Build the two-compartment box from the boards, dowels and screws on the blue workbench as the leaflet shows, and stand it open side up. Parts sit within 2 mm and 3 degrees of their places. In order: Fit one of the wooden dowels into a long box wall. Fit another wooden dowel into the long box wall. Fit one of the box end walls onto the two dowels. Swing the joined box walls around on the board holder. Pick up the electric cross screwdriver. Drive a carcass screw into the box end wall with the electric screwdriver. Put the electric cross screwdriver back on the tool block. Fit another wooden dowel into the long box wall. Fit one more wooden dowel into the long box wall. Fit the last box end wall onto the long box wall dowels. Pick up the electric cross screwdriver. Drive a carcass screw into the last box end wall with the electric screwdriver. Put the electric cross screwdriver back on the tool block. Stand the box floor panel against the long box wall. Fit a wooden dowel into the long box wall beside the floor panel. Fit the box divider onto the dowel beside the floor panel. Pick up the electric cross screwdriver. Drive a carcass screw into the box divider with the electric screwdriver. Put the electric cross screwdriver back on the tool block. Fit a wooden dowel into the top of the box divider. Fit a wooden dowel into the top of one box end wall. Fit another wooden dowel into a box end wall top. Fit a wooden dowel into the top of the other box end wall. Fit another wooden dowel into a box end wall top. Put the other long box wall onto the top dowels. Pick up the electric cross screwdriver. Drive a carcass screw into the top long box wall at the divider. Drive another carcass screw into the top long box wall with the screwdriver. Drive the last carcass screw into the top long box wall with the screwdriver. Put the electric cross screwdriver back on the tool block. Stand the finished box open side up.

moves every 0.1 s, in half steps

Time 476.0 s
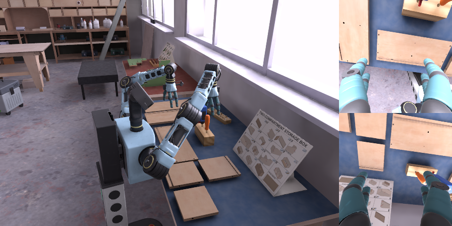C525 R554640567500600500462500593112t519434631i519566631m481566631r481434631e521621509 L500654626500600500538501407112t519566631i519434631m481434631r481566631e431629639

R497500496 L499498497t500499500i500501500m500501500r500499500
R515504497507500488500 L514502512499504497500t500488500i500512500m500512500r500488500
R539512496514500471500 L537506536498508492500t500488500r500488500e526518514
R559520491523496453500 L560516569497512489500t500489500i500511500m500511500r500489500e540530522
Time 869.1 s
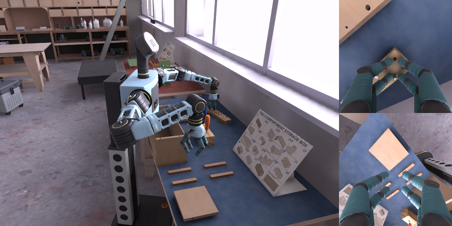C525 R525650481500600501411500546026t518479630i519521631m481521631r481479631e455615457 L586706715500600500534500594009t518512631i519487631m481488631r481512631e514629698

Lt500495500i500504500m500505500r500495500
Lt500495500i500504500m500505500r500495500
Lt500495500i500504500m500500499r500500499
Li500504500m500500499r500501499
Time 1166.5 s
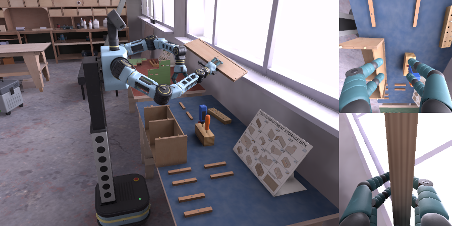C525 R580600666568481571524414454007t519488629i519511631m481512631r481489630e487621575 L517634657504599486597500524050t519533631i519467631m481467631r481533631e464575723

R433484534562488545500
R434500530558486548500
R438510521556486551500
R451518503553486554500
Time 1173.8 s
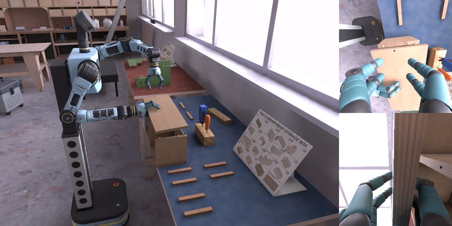C525 R480656604597499523501600500007t519490629i519514631m481512630r481489630e352652575 L474634641501600491599500510050t519533631i519467631m481467631r481533631e423575705

L506572501492476498500
R495496502498500499500 L503554499493482496500
L500530500
Ri500448433m500450434 L497514501496494498500
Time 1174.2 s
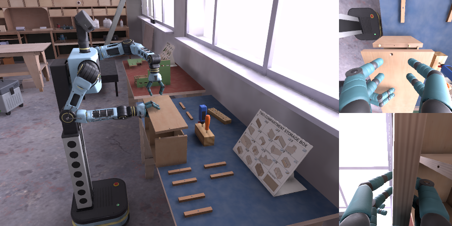C525 R480657604597500523500600500007t519490629i519514631m481512630r481489630e351652576 L475644640503599487598500522050t519533631i519467631m481467631r481533631e424580706

hold
hold
L496498503500500500500
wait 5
R495494504
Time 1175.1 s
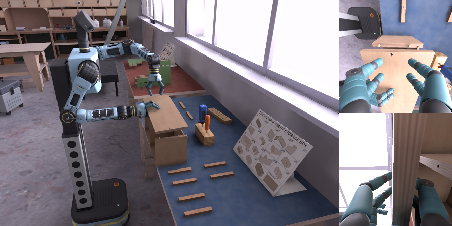C525 R480657604597500523500600500007t519490629i519514631m481512630r481489630e351652576 L475645640503599486597500523050t519533631i519467631m481467631r481533631e424580707

hold
R494494503
hold
hold
hold
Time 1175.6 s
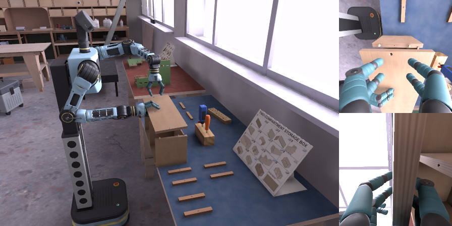C525 R480656604597500523500600500007t519490629i519514631m481512630r481489630e351652576 L475645640503599486597500523050t519533631i519467631m481467631r481533631e424580707

R498506504496502500500
R498518504493502501500
R499526502492502502500
R499528502492502502500
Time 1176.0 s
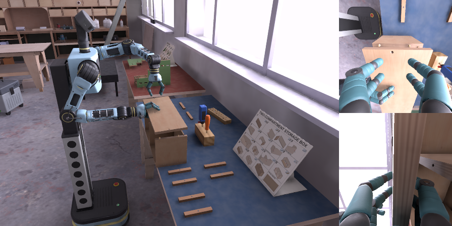C525 R480659605598502522499600498007t519490629i519514631m481512630r481489630e351652577 L475645640503599486597500523050t519533631i519467631m481467631r481533631e424580707

R500528500492502502500
R499526502493502501500
hold
R496506503t499534477i500448432r500548440
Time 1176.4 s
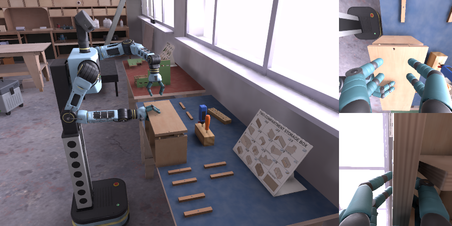C525 R480664604598504521497600495007t519490629i519514631m481512630r481489630e352652577 L475645640503599486597500523050t519533631i519467631m481467631r481533631e424580707

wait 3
R497496501
hold
hold
R497502501
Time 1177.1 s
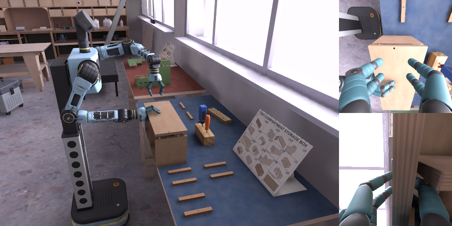C525 R481665604598504521497600495007t519490629i519513631m481512630r481489630e352653577 L475645640503599486597500523050t519533631i519467631m481467631r481533631e424580707

R497508501498502499500
R497512501
R497512501
R497510501
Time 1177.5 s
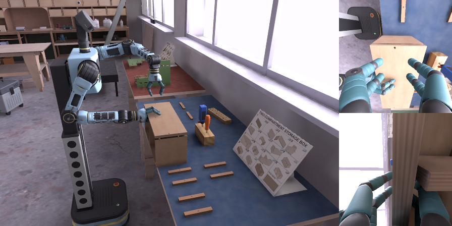C525 R481667604598504520497600495007t519490629i519513631m481512630r481489630e353653577 L475645640503599486597500523050t519533631i519467631m481467631r481533631e424580707

R497510501
R496510503
R497512501
R497512501
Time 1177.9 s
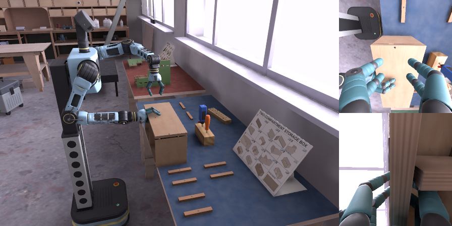C525 R481668604598503520498600495007t519489630i519513630m481511630r481488630e353653575 L475644641503599486597500523050t519533631i519467631m481467631r481533631e424580707

Rt500535476m500451436r500549439
hold
hold
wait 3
R497506501500498504500t500520490i500462473m500464474r500535475 L501526498510500503500
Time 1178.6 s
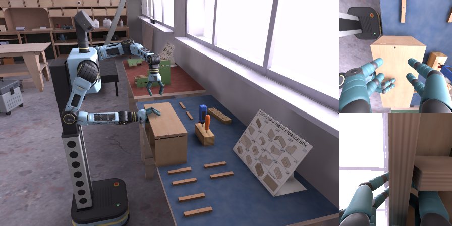C525 R481668604598502520498600495007t519489630i519512630m481511630r481488630e354653575 L475645641503599486597500523050t519533631i519467631m481467631r481533631e424581707

R497500501t499500500i500499500m500501500r500501500 L502550496519500503500
R497498501t500498500i500502500m500502500r500498500 L502562496524500506500
R491498500t500497500i500504500m500504500r500497500 L502554496520500504500
R464496494t500491500i500509500m500509500r500491500 L500534500515500501500
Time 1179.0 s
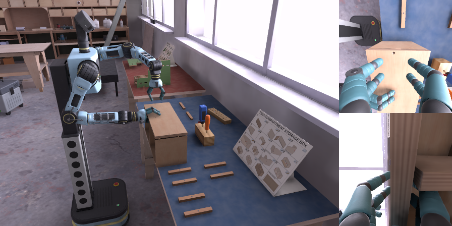C525 R481668604598504521497600495014t519486630i519515631m481514630r481484631e353653576 L476653640500600497597501523050t519533631i519467631m481467631r481533631e426584699

R427496488500502500500t500489500i500510500m500511500r500490500 L497516501507500499500
R388496480499502497500t500492500i500507500m500508500r500493500
R370496475497502494500t500495501i500505500m500506501r500495500e420416420
R380496473486498488500t500491501i500510500m500510501r500491500
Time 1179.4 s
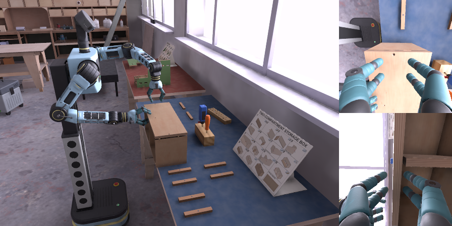C525 R463667601598504519498600494034t519475631i519525631m481525631r481475631e342644567 L475655640500600500597500523050t519533631i519467631m481467631r481533631e426585697

R404494471473496478500
R434492466458494468500t500494500
R456490460449492461500i500503500r500497500
R468482451443492453500
